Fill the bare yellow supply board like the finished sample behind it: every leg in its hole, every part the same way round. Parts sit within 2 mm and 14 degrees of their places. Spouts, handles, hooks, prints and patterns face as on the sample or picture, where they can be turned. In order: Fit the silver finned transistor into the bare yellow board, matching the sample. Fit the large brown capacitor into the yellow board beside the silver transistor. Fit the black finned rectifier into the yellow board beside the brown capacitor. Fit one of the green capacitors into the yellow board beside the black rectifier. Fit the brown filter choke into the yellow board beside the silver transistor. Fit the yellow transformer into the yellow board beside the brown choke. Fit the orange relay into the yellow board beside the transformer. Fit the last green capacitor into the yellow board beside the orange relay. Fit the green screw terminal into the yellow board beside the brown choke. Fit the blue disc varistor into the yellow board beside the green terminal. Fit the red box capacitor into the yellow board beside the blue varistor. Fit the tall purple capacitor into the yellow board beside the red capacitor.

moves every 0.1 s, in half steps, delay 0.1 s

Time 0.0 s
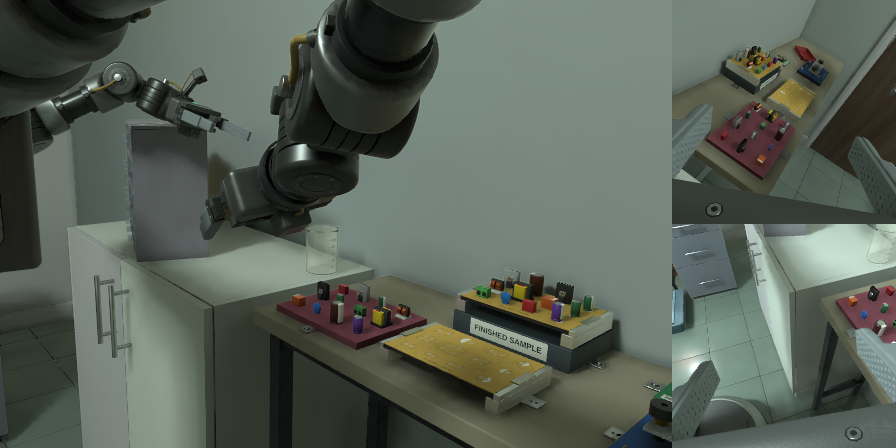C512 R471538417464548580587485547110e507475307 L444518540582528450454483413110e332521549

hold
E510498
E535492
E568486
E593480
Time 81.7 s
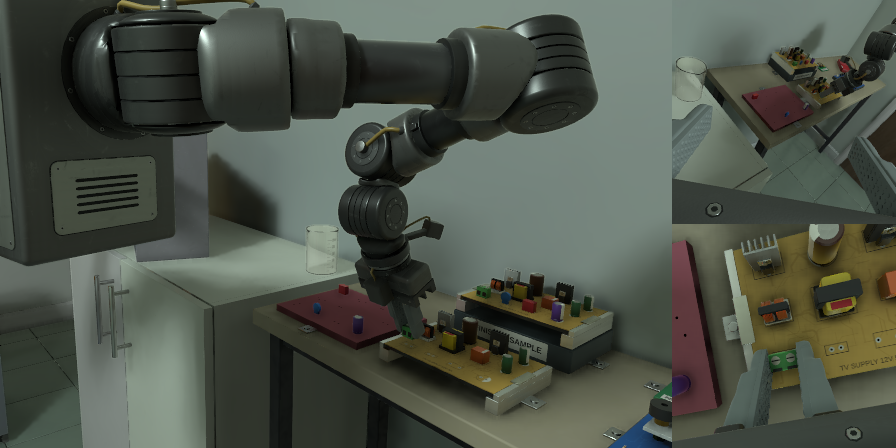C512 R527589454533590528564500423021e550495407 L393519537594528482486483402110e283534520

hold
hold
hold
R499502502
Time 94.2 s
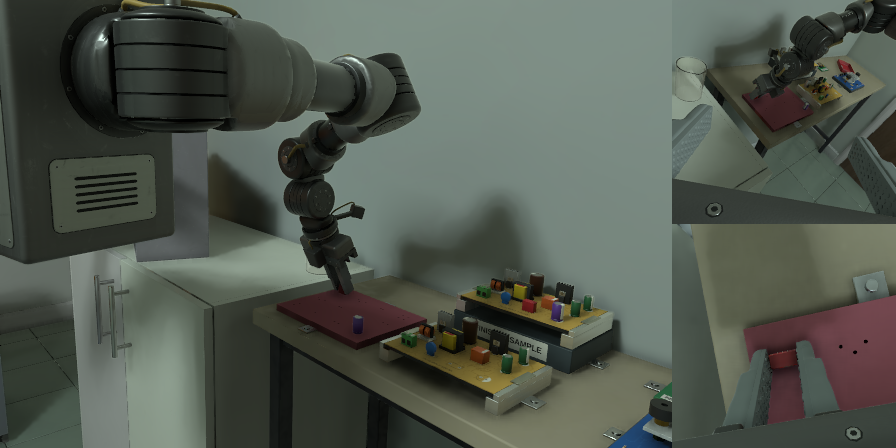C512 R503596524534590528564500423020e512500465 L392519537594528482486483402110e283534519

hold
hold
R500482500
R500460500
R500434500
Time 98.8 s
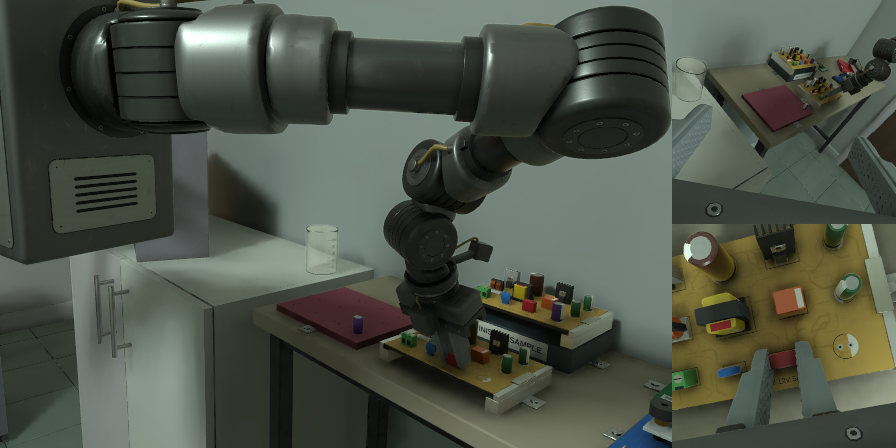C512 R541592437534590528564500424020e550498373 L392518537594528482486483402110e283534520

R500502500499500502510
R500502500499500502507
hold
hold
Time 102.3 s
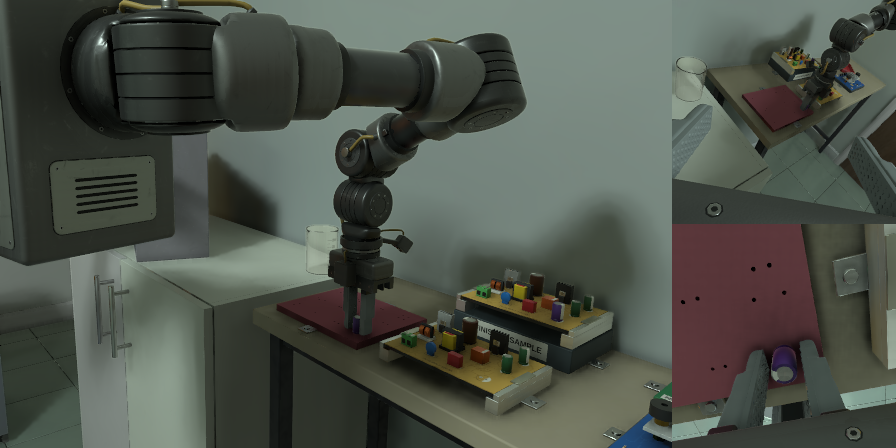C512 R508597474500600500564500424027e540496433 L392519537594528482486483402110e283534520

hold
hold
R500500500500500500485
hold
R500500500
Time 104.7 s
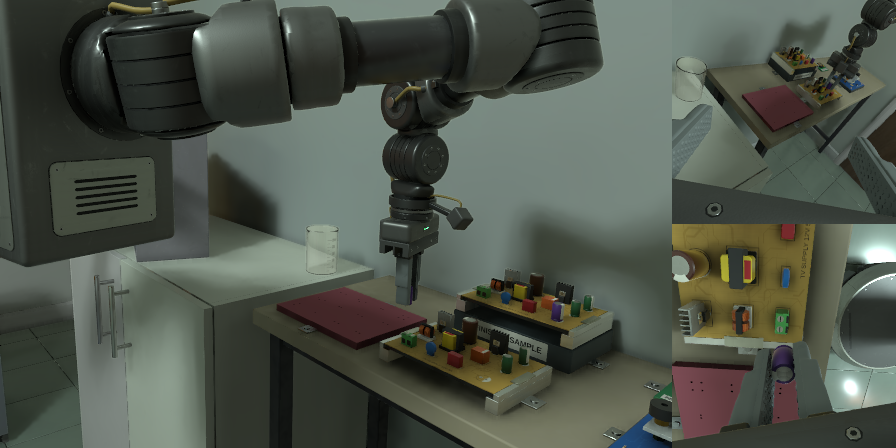C512 R526576454500600500439500421016e549485404 L392519537594528482486483403110e283534520

R536500458500594500500e503490453
R536500460500592500500e502488450
R537502456500594500500e501498447
R540506455499594502500e501510443
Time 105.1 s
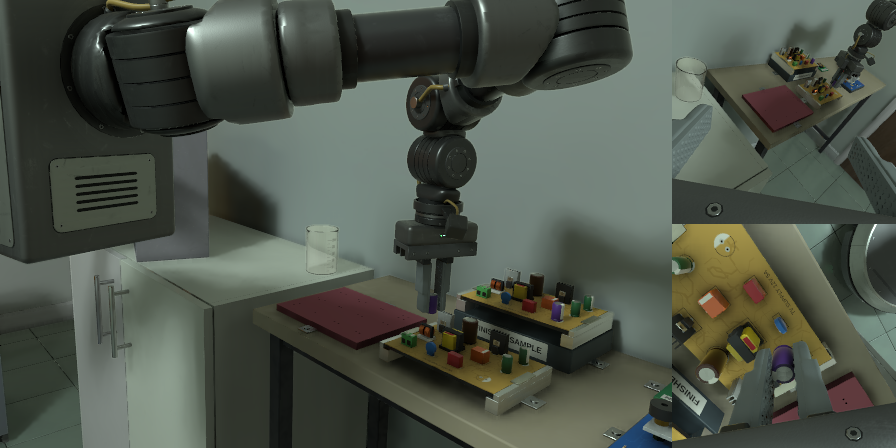C512 R532576446500600500405500468016e550484393 L393518537594528482486483402110e283534520

R542506451499594502500e501512440
R543510450500592500500e499514439
R545514449498592499500
R544522451498586499500
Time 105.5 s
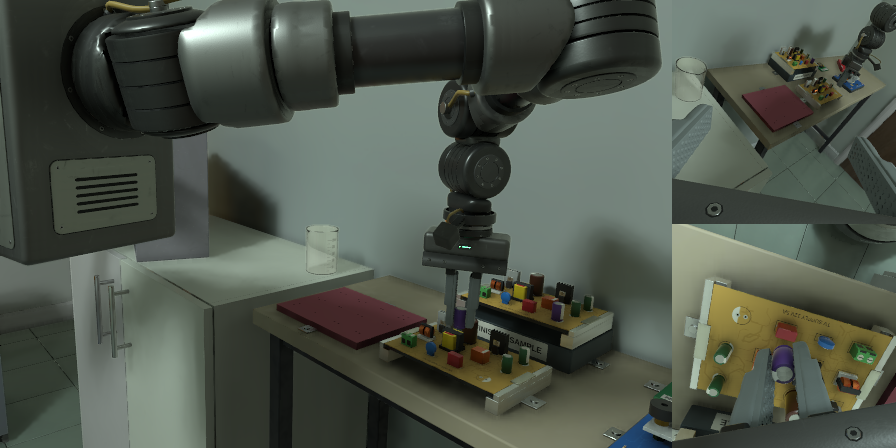C512 R542578435499600501409499541016e550486380 L393518537594528482486483402110e283534520

R535538461500568500500
R521552475500546500500
R511552487500524500500
R504540497
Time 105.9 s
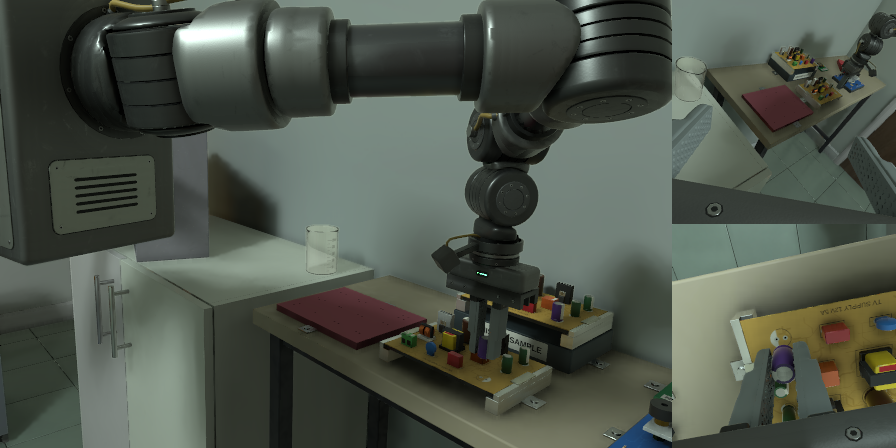C512 R548587428499600500435499576016e550492373 L393518537594528482486483402110e283534520

R499520502
R497506501
hold
hold
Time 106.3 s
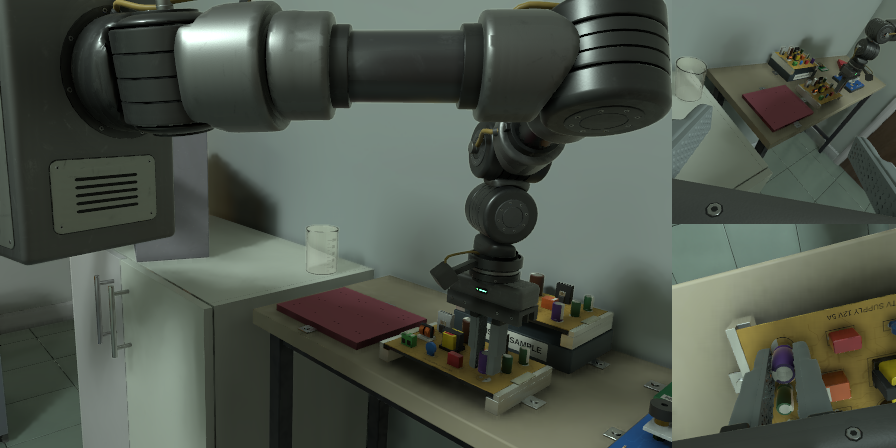C512 R548590428499600500436499577016e550494373 L392519537594528482486483402110e283534520

hold
R500502500
R500506500
R500508500
R500506500
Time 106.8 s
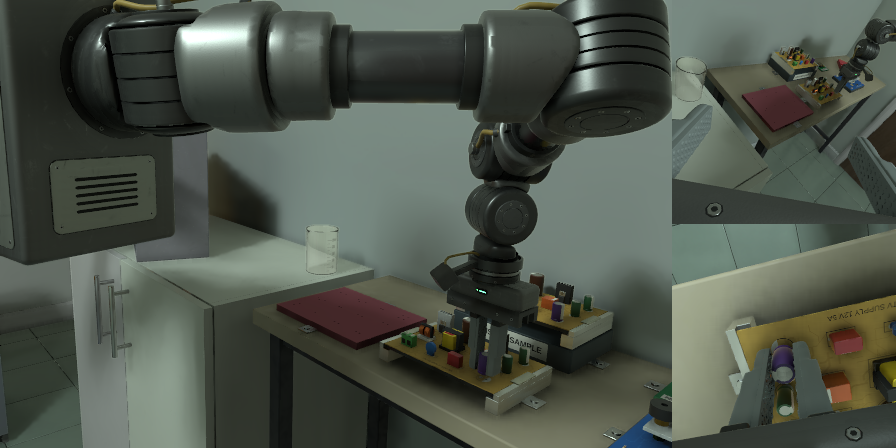C512 R548591428499600500436499577016e550495373 L393519537594528482486483402110e283534520

R500508500
R500510500
hold
hold
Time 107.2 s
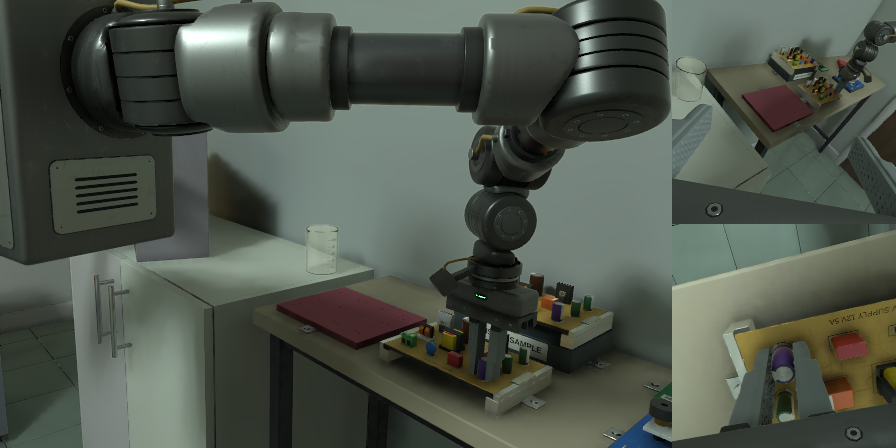C512 R548593428499600500436499577016e550495374 L393518537594528482486483402110e283534520

R500502500498500499510
R500502500500500500507
hold
R500502500500500500500
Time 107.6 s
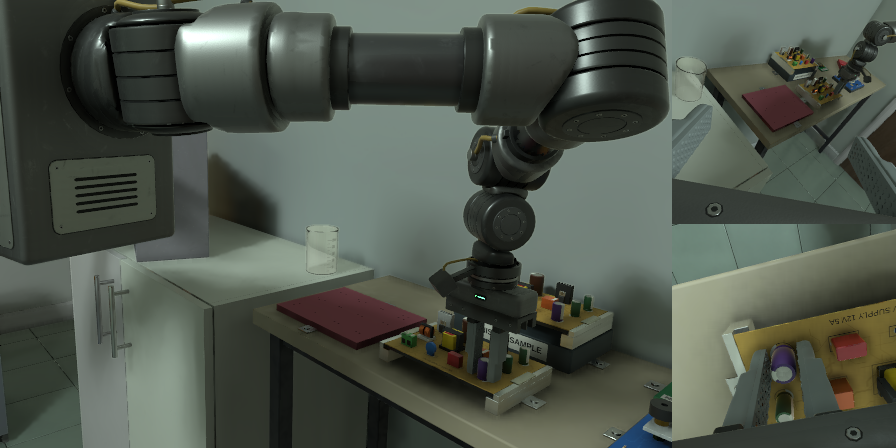C512 R548593428500600500436500577023e550495374 L393519537594528482486483402110e283534520

hold
hold
hold
R501482498500500500525
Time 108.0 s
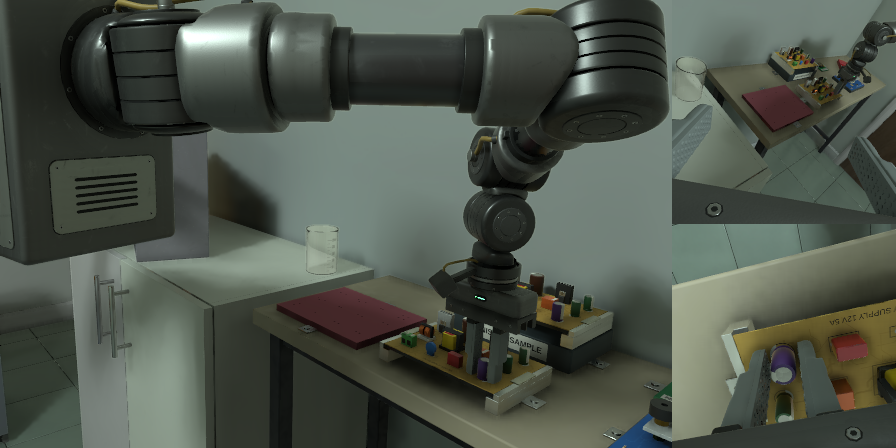C512 R548593428500600500436500577023e550495374 L393519537594528482486483402110e283534520

R500464500
R498442504501500498500
R490428511503500495500
R472420535509500487500
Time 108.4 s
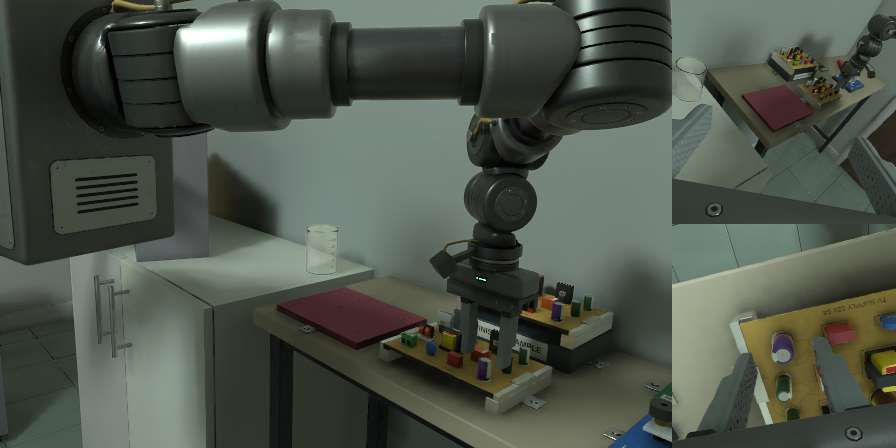C512 R548585428501600500436500577048e550493373 L393518537594528482486483402110e283534520

R456428554515500478500
R456450552512500481500e503464539
R469474536507500490500e500470540
R478484527504500493500e501476534
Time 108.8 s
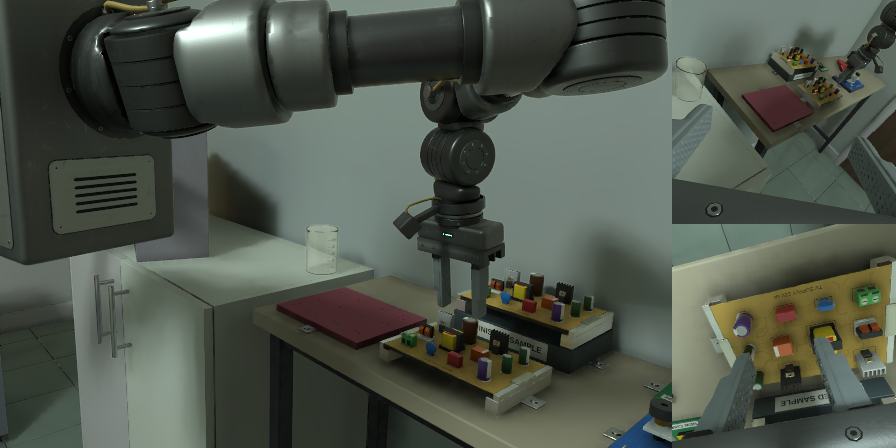C512 R540572437513599508436502577048e550486376 L392519537594528482486483402110e283534520

R479488525504500496500e501486530
R480488526504498496500e505526527
R486490520e507550512
R494496508501500498500e505536503
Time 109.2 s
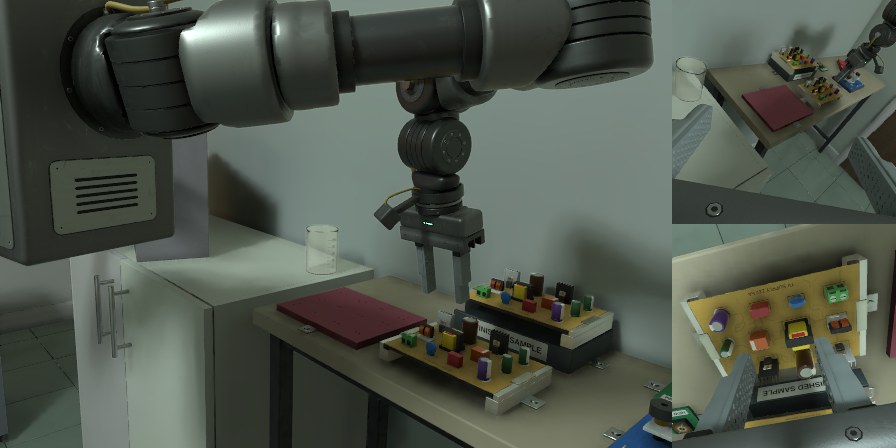C512 R536569443517598511435502576048e550485383 L392518537594528482486483402110e283534520

Re503510499
hold
hold
hold
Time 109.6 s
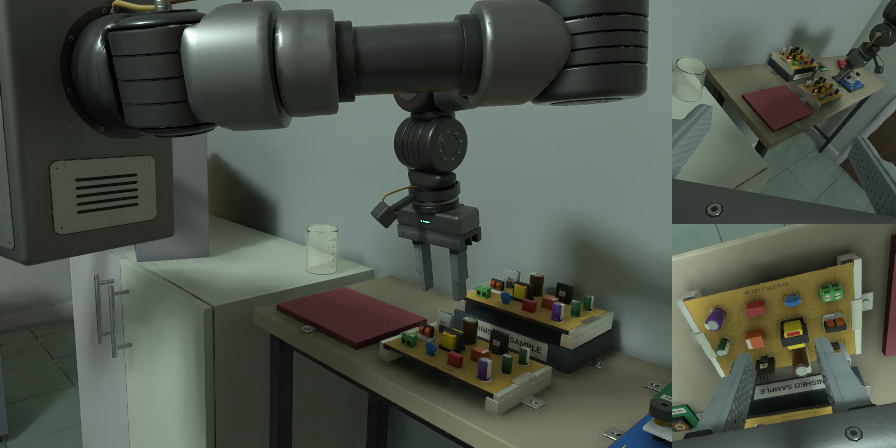C512 R536569443517598512435502576048e551490384 L393518537594528482486483402110e283534520

R500498500500498500500
R502494496499490497500
R503486490497480496500e497476487
R503478484495466493500e496462480
